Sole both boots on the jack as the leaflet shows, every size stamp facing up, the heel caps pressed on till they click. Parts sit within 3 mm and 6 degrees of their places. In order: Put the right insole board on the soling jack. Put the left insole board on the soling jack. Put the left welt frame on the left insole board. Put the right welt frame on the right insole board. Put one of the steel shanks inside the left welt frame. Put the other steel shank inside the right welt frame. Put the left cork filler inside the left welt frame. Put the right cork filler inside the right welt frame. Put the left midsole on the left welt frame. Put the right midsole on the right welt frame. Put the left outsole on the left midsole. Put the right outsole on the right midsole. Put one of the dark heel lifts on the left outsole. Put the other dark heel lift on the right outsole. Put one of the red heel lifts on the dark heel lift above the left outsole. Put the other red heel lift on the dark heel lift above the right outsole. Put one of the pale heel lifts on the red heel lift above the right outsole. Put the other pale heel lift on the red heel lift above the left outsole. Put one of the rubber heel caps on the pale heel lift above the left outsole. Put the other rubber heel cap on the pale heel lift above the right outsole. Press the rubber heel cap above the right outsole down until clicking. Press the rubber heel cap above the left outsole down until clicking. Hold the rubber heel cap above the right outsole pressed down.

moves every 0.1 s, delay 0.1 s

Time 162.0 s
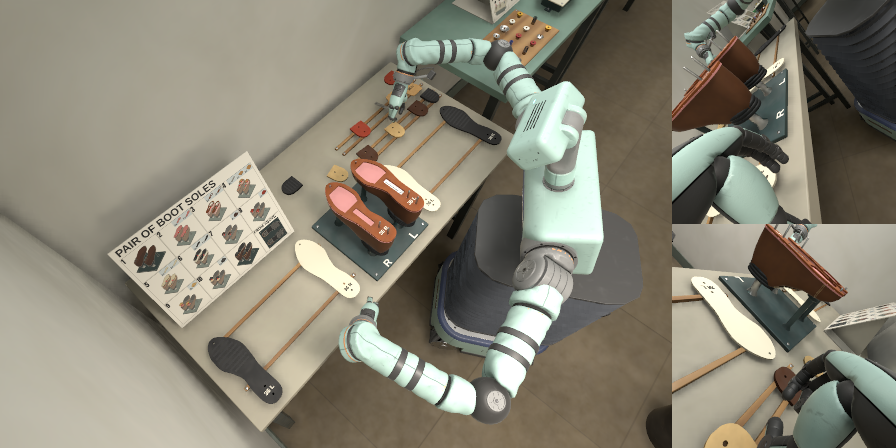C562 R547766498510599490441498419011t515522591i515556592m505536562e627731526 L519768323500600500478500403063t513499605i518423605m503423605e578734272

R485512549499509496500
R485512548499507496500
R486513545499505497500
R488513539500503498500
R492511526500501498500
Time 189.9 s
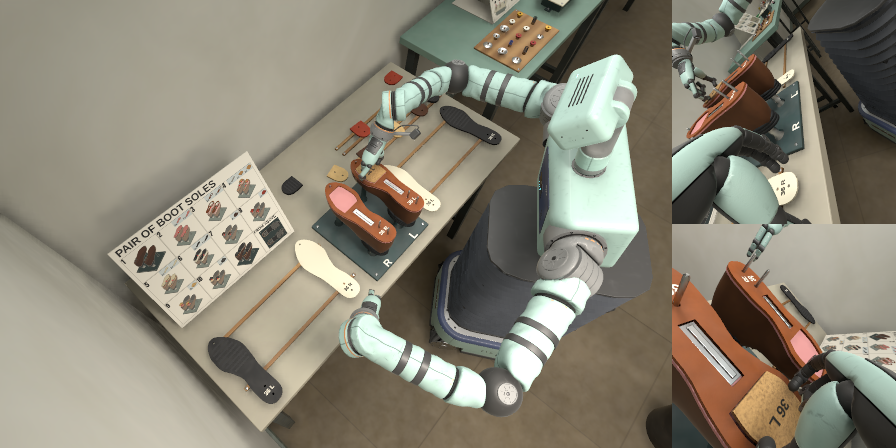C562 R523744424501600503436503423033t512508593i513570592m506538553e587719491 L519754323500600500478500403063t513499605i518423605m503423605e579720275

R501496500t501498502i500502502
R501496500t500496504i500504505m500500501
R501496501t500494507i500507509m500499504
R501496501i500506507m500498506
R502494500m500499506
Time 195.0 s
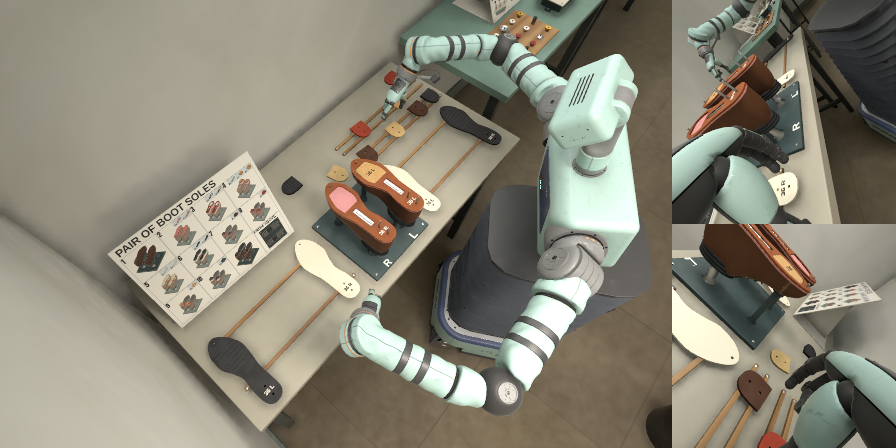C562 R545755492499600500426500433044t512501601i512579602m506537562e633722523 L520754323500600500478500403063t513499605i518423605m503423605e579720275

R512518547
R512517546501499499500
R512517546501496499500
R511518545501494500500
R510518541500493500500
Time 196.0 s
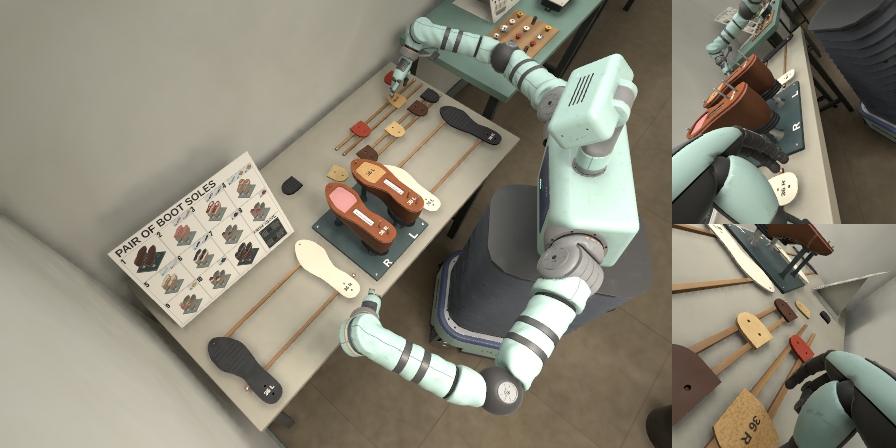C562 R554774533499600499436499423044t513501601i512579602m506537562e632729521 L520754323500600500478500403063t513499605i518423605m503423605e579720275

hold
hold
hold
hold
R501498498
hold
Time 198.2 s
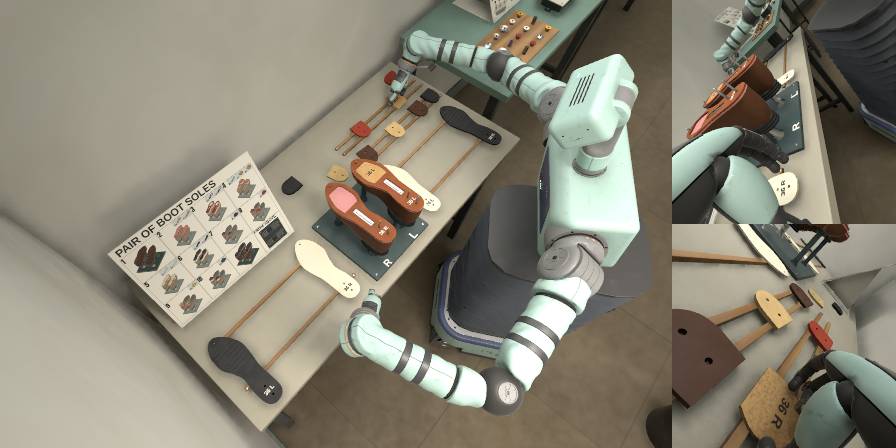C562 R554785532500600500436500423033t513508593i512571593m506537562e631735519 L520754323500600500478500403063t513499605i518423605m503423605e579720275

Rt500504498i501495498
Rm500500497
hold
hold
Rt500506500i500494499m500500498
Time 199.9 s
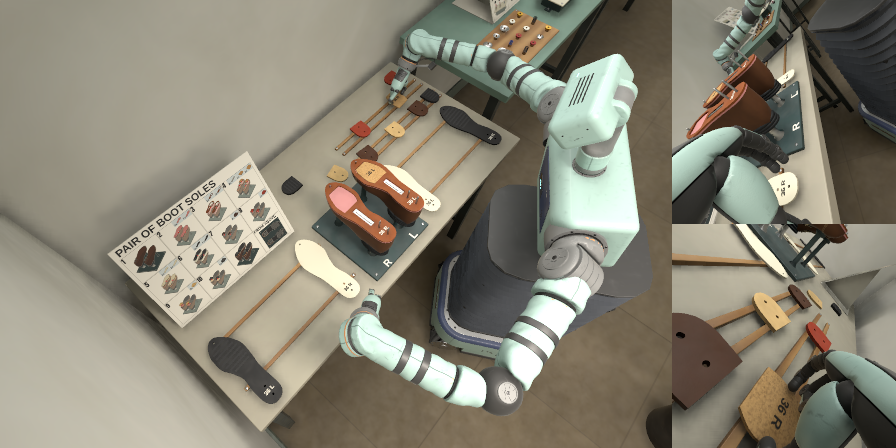C562 R554784532500600500436500423033t513508592i513570592m506538553e632734520 L520754323500600500478500403063t513499605i518423605m503423605e579720275

R501492500
R501491499
R501490499
R501490500
R501491500
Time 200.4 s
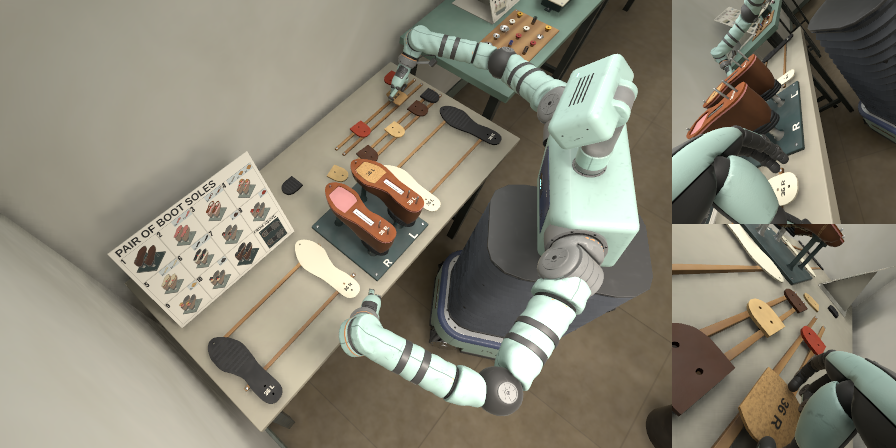C562 R554780532500600501436500423033t513508592i513570592m506538553e632732520 L520754323500600500478500403063t513499605i518423605m503423605e579720275

hold
hold
hold
R500496495
R498493490
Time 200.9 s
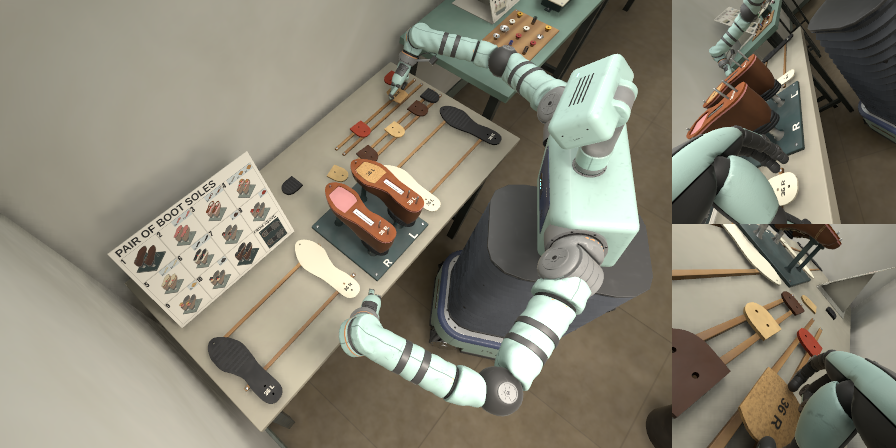C562 R554778532500600500436500423033t513508592i513570592m506538553e632731521 L520754323500600500478500403063t513499605i518423605m503423605e579720275

R495490485500501500500
R493488480500502500500
R492486475499503500500
R491485472499504500500
R490484472500506500500
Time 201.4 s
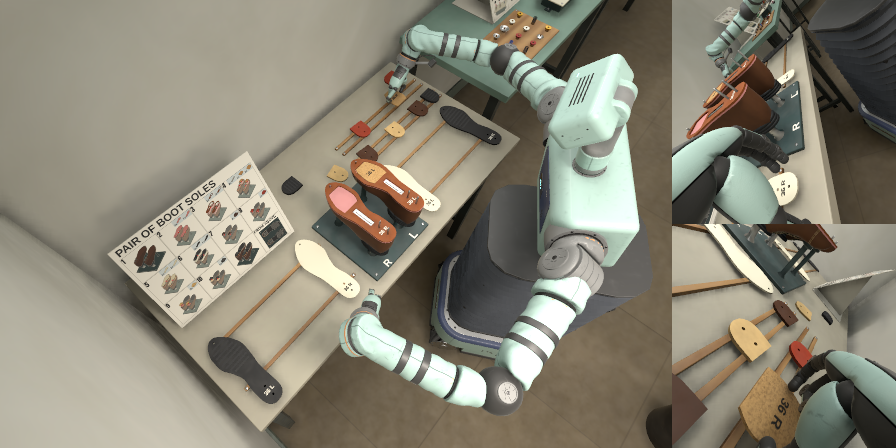C562 R550773522500600500433500425033t513508592i513570592m506538553e633730521 L520754323500600500478500403063t513499605i518423605m503423605e579720275

R489484472500506501500
R489484472500506501500
R490484473499507500500
R490484473499507500500
R490485472500507500500
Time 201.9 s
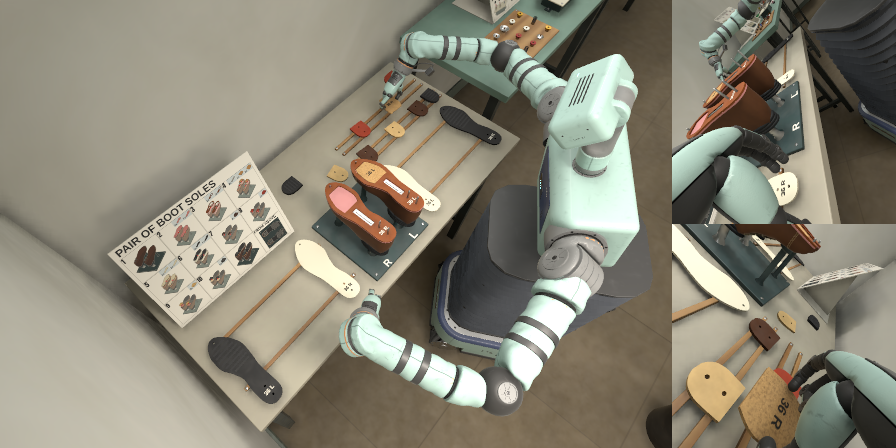C562 R543764506500600500424500434033t513508592i513570592m506538553e631727522 L520754323500600500478500403063t513499605i518423605m503423605e579720275

R489484472500507501500
R489484472500507501500
R489484472499508500500
R489485473499507500500
R489485473500507500500
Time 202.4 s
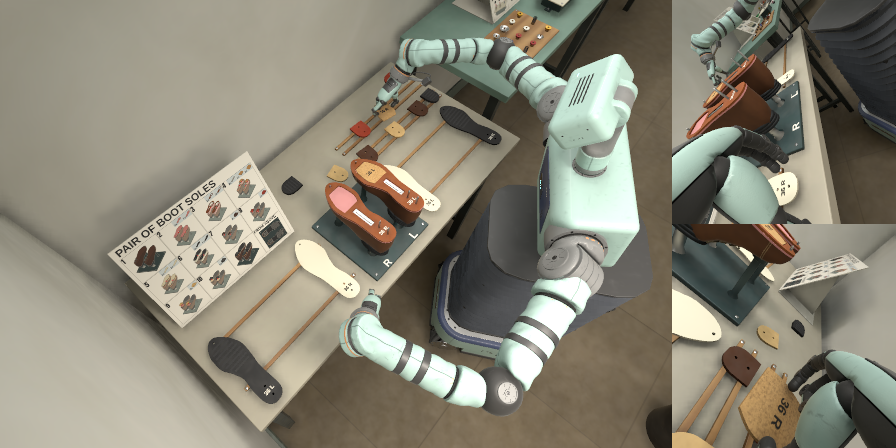C562 R537757491500600500416500446033t513508592i513570592m506538553e625724520 L520754323500600500478500403063t513499605i518423605m503423605e579720275

R489485473500507500500
R489485472500506501500
R489485472500505501500
R489486472500505500500
R489486472500504500500
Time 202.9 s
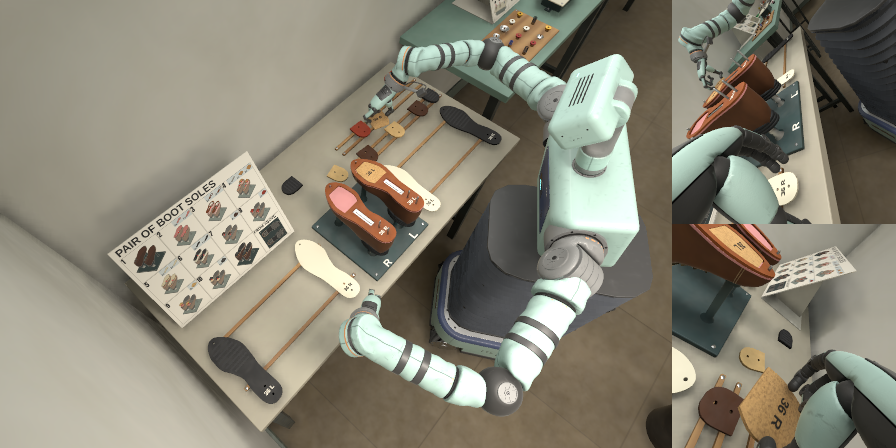C562 R530749475500600501410501456033t513508592i513570592m506538553e614721516 L520754323500600500478500403063t513499605i518423605m503423605e579720275

R489487472500503501500
R489487471500502501500
R489488472500501500500
R489488472
R489489471
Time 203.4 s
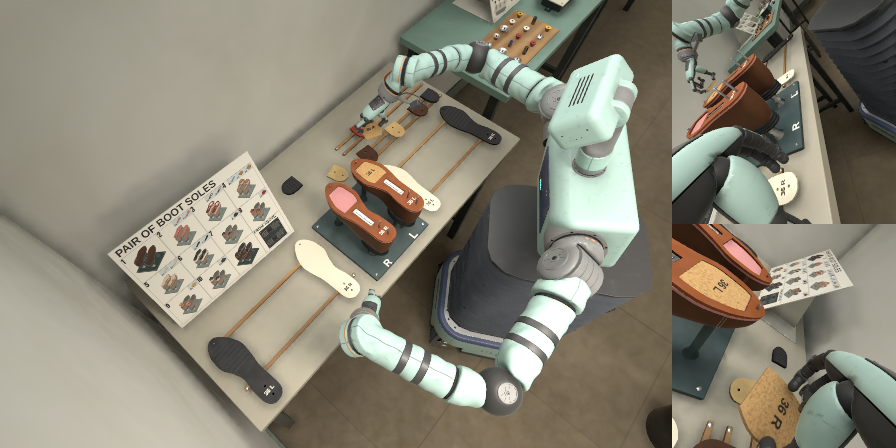C562 R524744461500600501408501460033t513508592i513570592m506538553e604718510 L519754323500600500478500403063t513499605i518423605m503423605e579719275

R489490471500499501500
R489490471500498501500
R490491470500497500500
R490492470500496500500
R490493470499495501500
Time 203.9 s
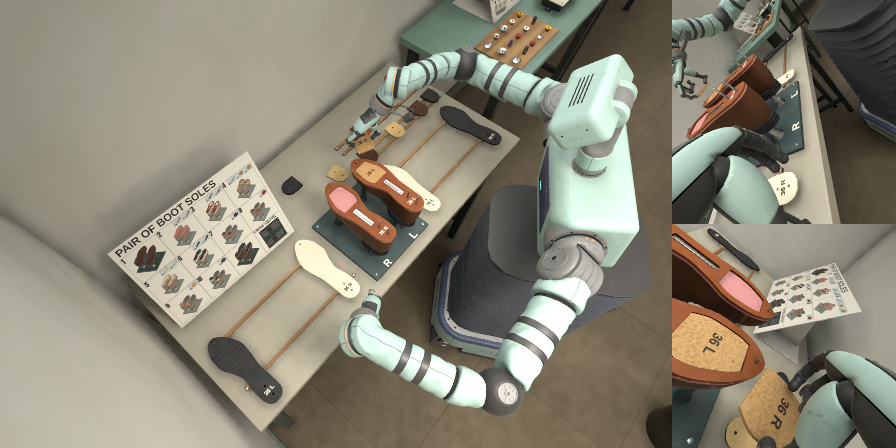C562 R517738442501600502410501457033t513508592i513570592m506538553e590715497 L519754323500600500478500403063t513499605i518423605m503423605e579719275

R490494470499494501500
R491494470500493500500
R491495470500493500500
R491496470500492501500
R491497470500491501500
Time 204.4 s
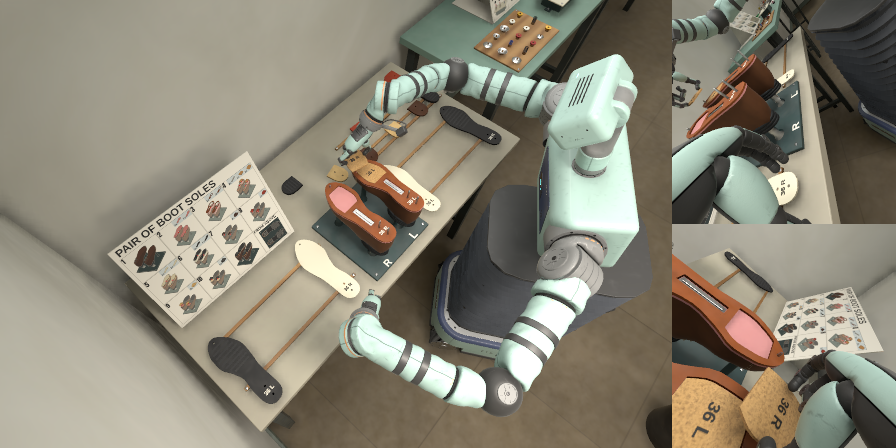C562 R511736427501600501415501447033t513508592i513570592m506538553e583714486 L519754323500600500478500403063t513499605i518423605m503423605e579719275

R491498469500491501500
R492500469500491501500
R492501470500491500500
R493502473499492500500
R495504477499492501500
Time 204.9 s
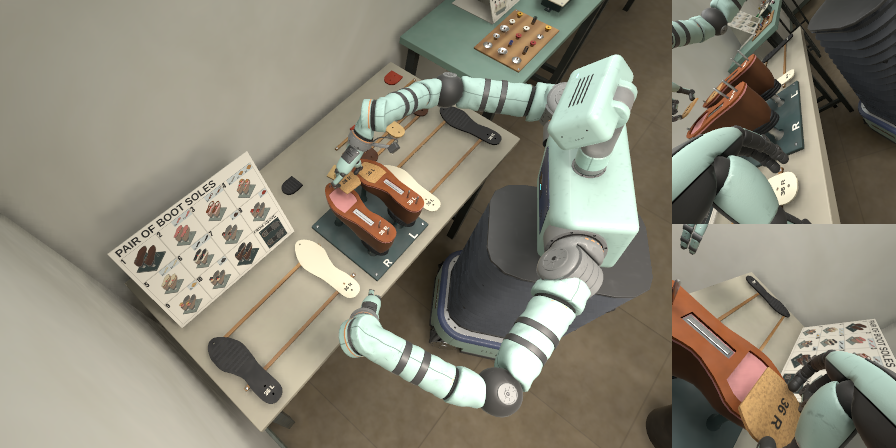C562 R505737408501600502427502432033t513508592i513570592m506538553e576713466 L519754323500600500478500403063t513499605i518423605m503423605e579719275

R497505484500494501500
R499505492
R500502497
hold
R502498501
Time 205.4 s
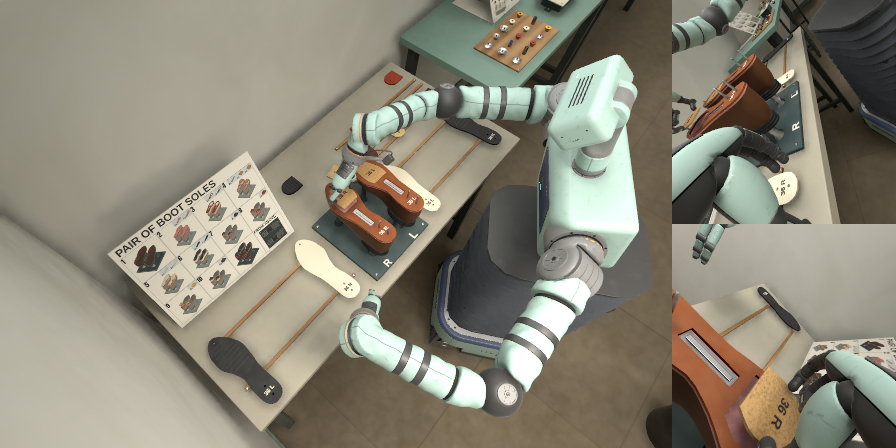C562 R503740401500600502431501427033t513508592i513570592m506538553e575714461 L519754323500600500478500403063t513499605i518423605m503423605e579719275

R502498501500499500500
hold
hold
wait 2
R502499502
R503499502
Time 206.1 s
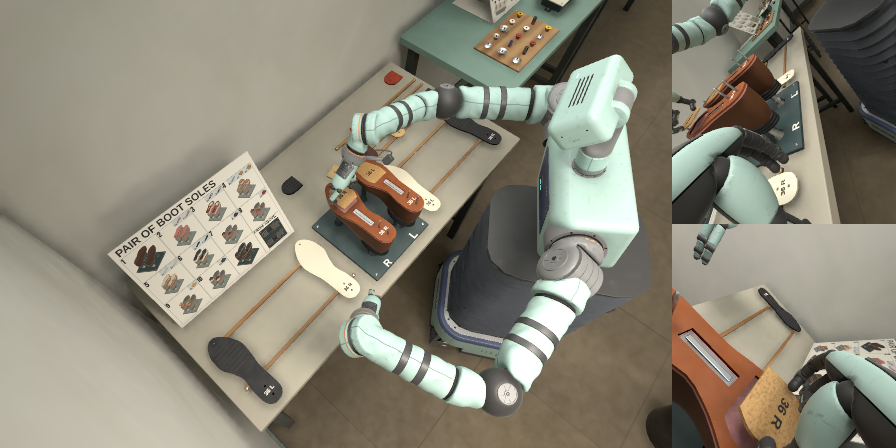C562 R503740401500600502432501427033t513508592i513570592m506538553e575714461 L519754323500600500478500403063t513499605i518423605m503423605e579719275

hold
hold
hold
R502502501
R502506501
R502506501
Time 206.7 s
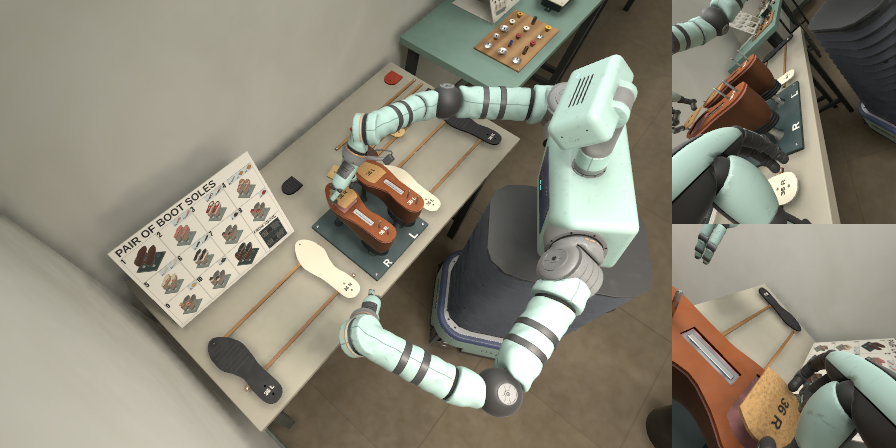C562 R503741402500600502432501427033t513508592i513570592m506538553e575715462 L519754323500600500478500403063t513499605i518423605m503423605e579719275

R502505501
R502504501
R502503501
hold
hold
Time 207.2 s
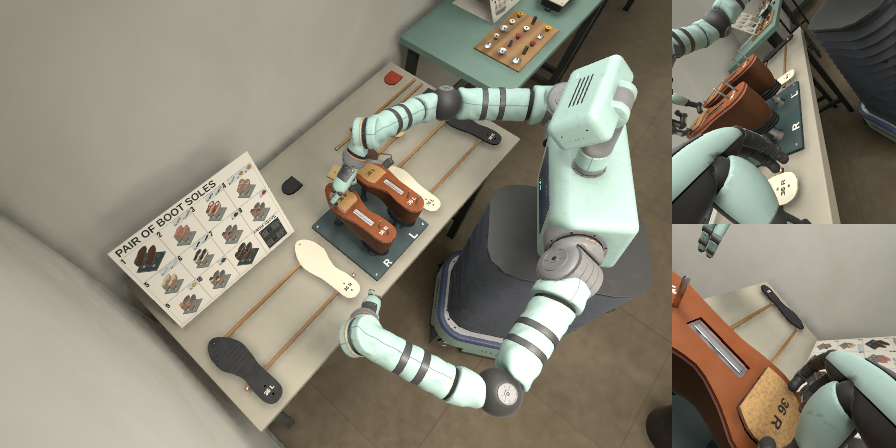C562 R503744402500600502432501427033t513508592i513570592m506538553e575716462 L519754323500600500478500403063t513499605i518423605m503423605e579719275

hold
Rt500504500i500496500
R501497501t500501500i500499500
Rt500499501i500501501
R502496501t501498502i500502502
R502496500t500496504i500504504m500500501
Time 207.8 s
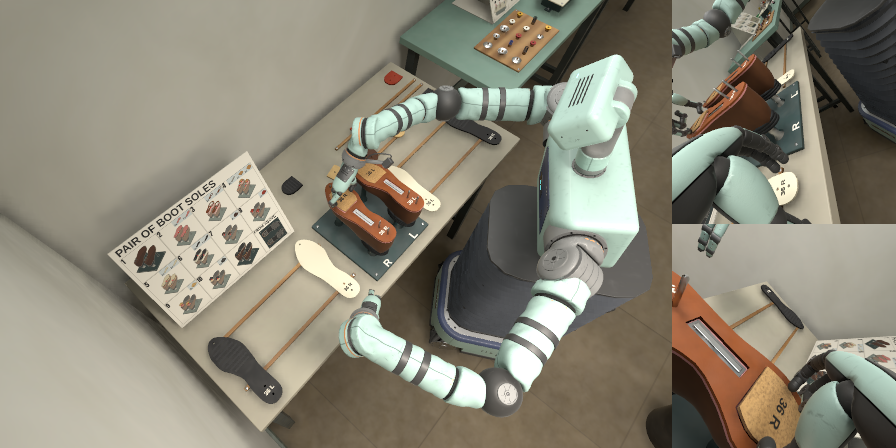C562 R503744402500600502432501427034t512508593i513570593m506538553e575716462 L519754323500600500478500403063t513499605i518423605m503423605e579719275

R502496500t500493508i500504508m500499504
R502495501i501504506m500499506
R502494501i500504504m500499506
R501490501t500499501m500500505
R501485501
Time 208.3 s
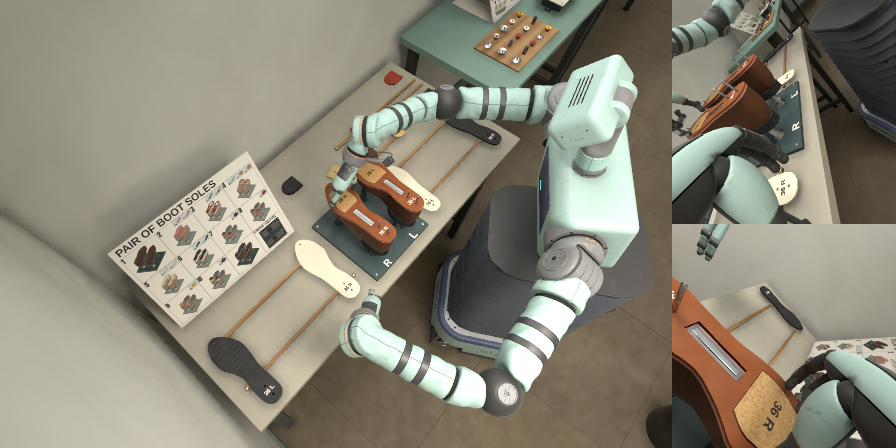C562 R503741402500600501432501427044t513500601i513578601m506536560e575715462 L519754323500600500478500403063t513499605i518423605m503423605e579719275

R502483500
R502484500
R502490501m500500501
hold
hold
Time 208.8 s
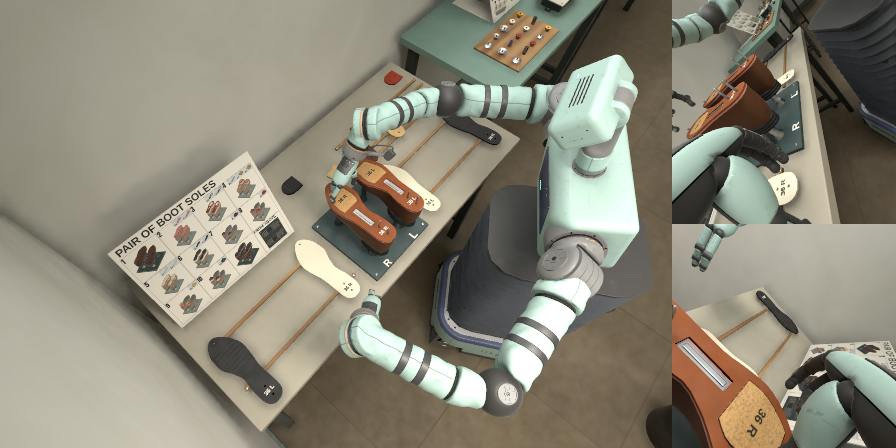C562 R503735402500600501432501427045t513500601i512578601m506537562e575711461 L520754323500600500478500403063t513499605i518423605m503423605e579719275

R504495502
R508490504500499501500
R512483507499497501500
R515478508499495500500
R516477509499494499500
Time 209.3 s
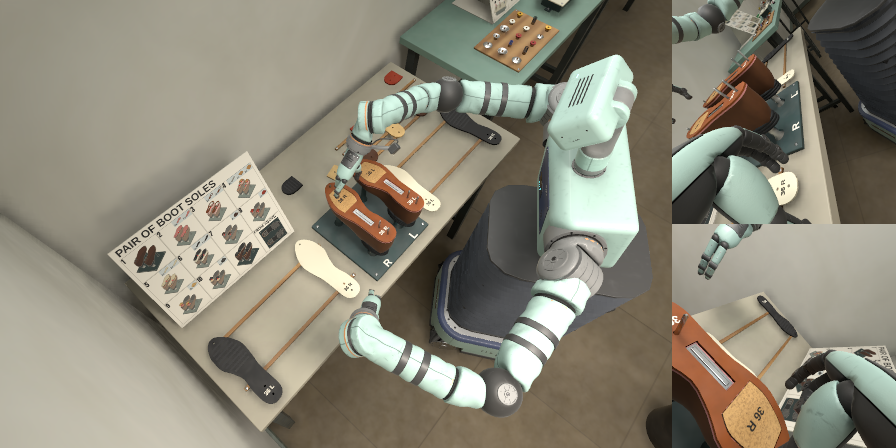C562 R507729404499600501435500424045t513500601i512578601m506537562e575710466 L519754323500600500478500403063t513499605i518423605m503423605e579719275

R516477509499494499500
R513482507500495500500
R509488505500496500500
R505494503
hold
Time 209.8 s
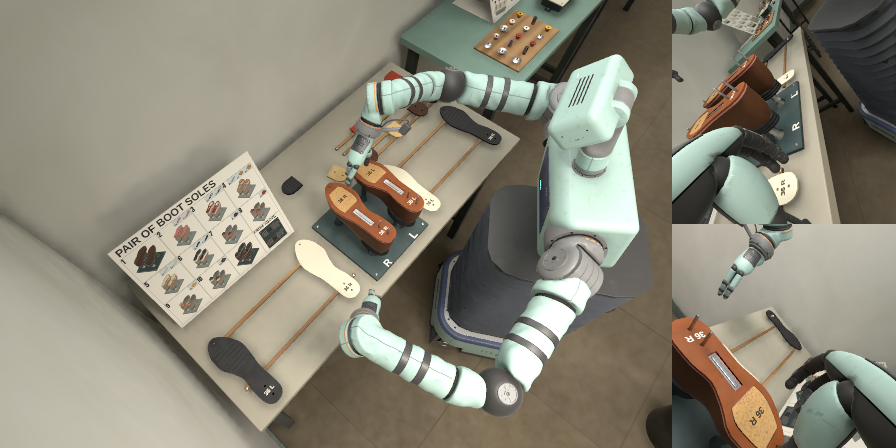C562 R513722407500600500442500419045t513500601i512578601m506537562e576707470 L519754323500600500478500403063t513499605i518423605m503423605e579719275

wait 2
R502498501
B500502497
B499508487
B498516472
B498524458
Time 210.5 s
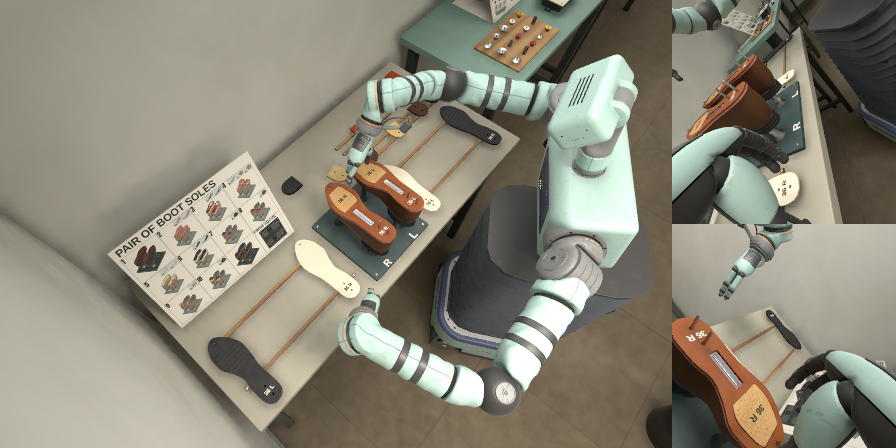C562 R513722409500600500440500420045t513500601i512578601m506537562e578707470 L518754324500600500476499403063t513499605i518423605m503423605e577719275

B498532447
B498537439
B498540433
B498542429
B498542429
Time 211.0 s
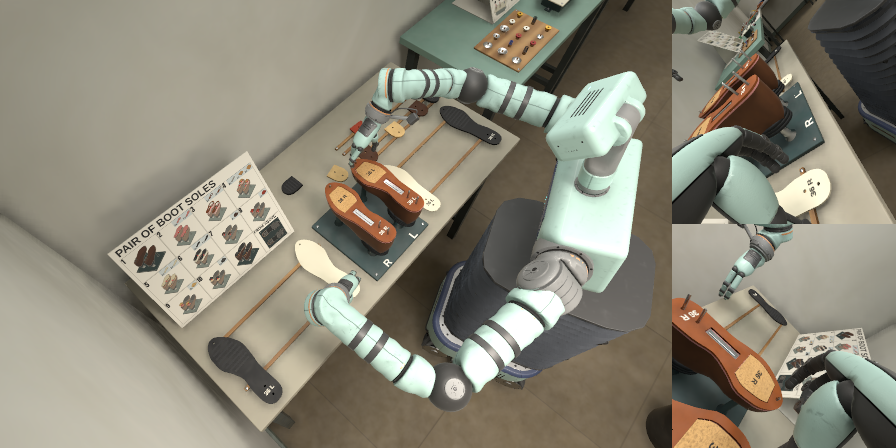C562 R517722421500600500425500434045t513500601i512578601m506537562e593707468 L504754337500600500456500410063t513499605i518423605m503423605e552720278

B498539433
B498536439
B498530449
B499523460
B499516474
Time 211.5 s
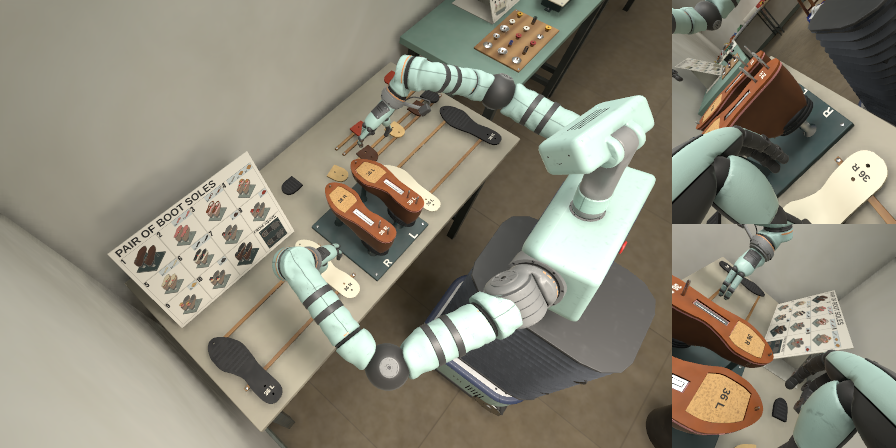C562 R525722436500600500410500456045t513500601i512578601m506537562e612707462 L492754358500600500435500424063t513499605i518423605m503423605e521719290

B499508488
hold
hold
hold
hold
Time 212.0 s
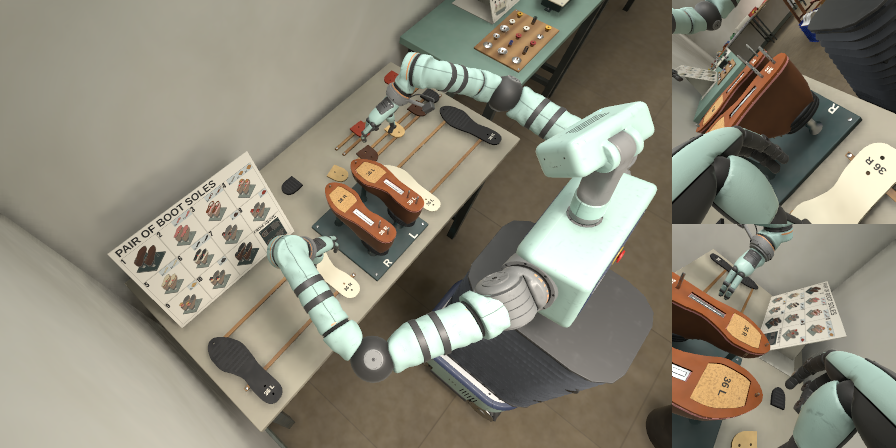C562 R527722438500600500409500459045t513500601i512578601m506537562e613707461 L491754361499600500432500427063t513499605i518423605m503423605e518719291

hold
hold
hold
hold
hold
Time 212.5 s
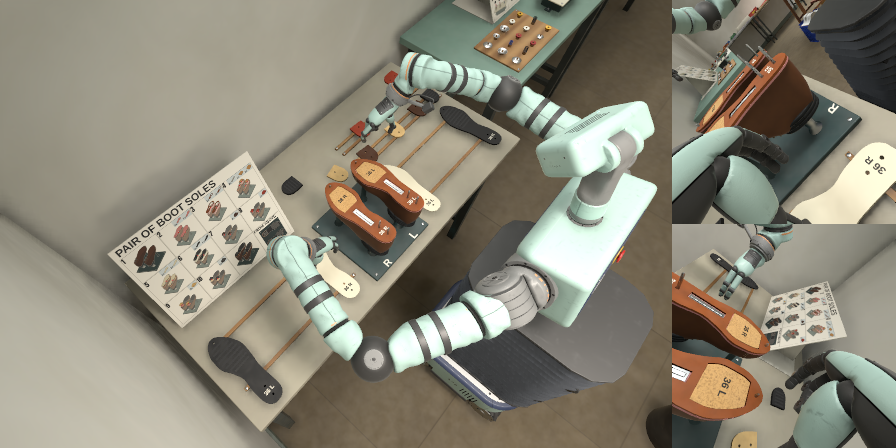C562 R527722438500600500409500459045t513500601i512578601m506537562e613707461 L490754361500600500432500427063t513499605i518423605m503423605e518719290

Rt500498501i501503502m499500507
Rt500496502i503505503m498508525
Rt501492502i504508503m498531539
Rt501492501i504506501m498550533
Rt500494500i503504500m500539518
